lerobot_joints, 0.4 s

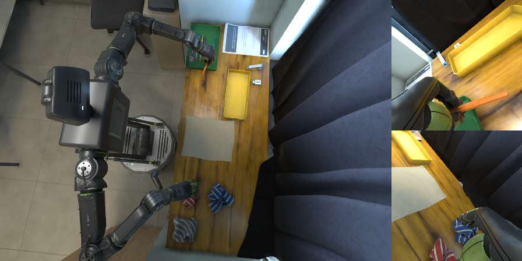R joints 92 80 -85 130 -104 64 -147, 410 -268 952, -1 0 -100, 94 34 -1, 96, tips 15 -12 123, 21 106 124, 4 106 125, -13 107 122, -28 104 102. L joints 26 76 -31 98 65 -52 19, 488 455 832, 1 0 -100, -100 -1 -1, 0, tips 15 -42 124, 24 -51 125, 6 -50 125, -10 -42 56, -22 -42 51. Torso joints 353. Base. Camera 467 -190 1922, -2 20 -98, 100 8 0
{"right_j1.pos": 92.5, "right_j2.pos": 80.0, "right_j3.pos": -84.5, "right_j4.pos": 129.6, "right_j5.pos": -103.8, "right_j6.pos": 64.3, "right_j7.pos": -146.7, "right_grip.pos": 100, "right_thumb_x.pos": 14.9, "right_thumb_y.pos": -12.0, "right_thumb_z.pos": 123.1, "right_index_x.pos": 21.1, "right_index_y.pos": 105.7, "right_index_z.pos": 124.2, "right_middle_x.pos": 3.9, "right_middle_y.pos": 106.3, "right_middle_z.pos": 125.3, "right_ring_x.pos": -12.5, "right_ring_y.pos": 106.7, "right_ring_z.pos": 121.6, "right_little_x.pos": -28.2, "right_little_y.pos": 104.4, "right_little_z.pos": 102.2, "left_j1.pos": 26.3, "left_j2.pos": 76.0, "left_j3.pos": -30.6, "left_j4.pos": 97.8, "left_j5.pos": 65.5, "left_j6.pos": -52.4, "left_j7.pos": 19.3, "left_grip.pos": 0, "left_thumb_x.pos": 15.0, "left_thumb_y.pos": -42.0, "left_thumb_z.pos": 123.6, "left_index_x.pos": 23.8, "left_index_y.pos": -50.9, "left_index_z.pos": 125.4, "left_middle_x.pos": 5.7, "left_middle_y.pos": -50.3, "left_middle_z.pos": 124.7, "left_ring_x.pos": -10.4, "left_ring_y.pos": -42.5, "left_ring_z.pos": 56.0, "left_little_x.pos": -21.8, "left_little_y.pos": -41.5, "left_little_z.pos": 50.7, "t1.pos": 353.3, "forward.pos": 0.0, "left.pos": 0.0, "turn_left.pos": 0.0}

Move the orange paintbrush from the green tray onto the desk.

{"right_j1.pos": 92.5, "right_j2.pos": 80.0, "right_j3.pos": -84.5, "right_j4.pos": 129.6, "right_j5.pos": -103.7, "right_j6.pos": 64.2, "right_j7.pos": -146.7, "right_grip.pos": 100, "right_thumb_x.pos": 14.9, "right_thumb_y.pos": -12.0, "right_thumb_z.pos": 123.1, "right_index_x.pos": 21.1, "right_index_y.pos": 105.6, "right_index_z.pos": 124.3, "right_middle_x.pos": 3.9, "right_middle_y.pos": 106.3, "right_middle_z.pos": 125.3, "right_ring_x.pos": -12.6, "right_ring_y.pos": 106.7, "right_ring_z.pos": 121.6, "right_little_x.pos": -28.2, "right_little_y.pos": 104.3, "right_little_z.pos": 102.2, "left_j1.pos": 27.3, "left_j2.pos": 73.9, "left_j3.pos": -31.2, "left_j4.pos": 100.9, "left_j5.pos": 60.9, "left_j6.pos": -55.1, "left_j7.pos": 23.7, "left_grip.pos": 0, "left_thumb_x.pos": 16.3, "left_thumb_y.pos": -47.5, "left_thumb_z.pos": 121.4, "left_index_x.pos": 22.8, "left_index_y.pos": -47.4, "left_index_z.pos": 124.2, "left_middle_x.pos": 6.3, "left_middle_y.pos": -48.6, "left_middle_z.pos": 123.6, "left_ring_x.pos": -10.5, "left_ring_y.pos": -42.1, "left_ring_z.pos": 56.2, "left_little_x.pos": -21.3, "left_little_y.pos": -41.3, "left_little_z.pos": 50.9, "t1.pos": 353.3, "forward.pos": 0.2, "left.pos": 0.0, "turn_left.pos": 0.0}
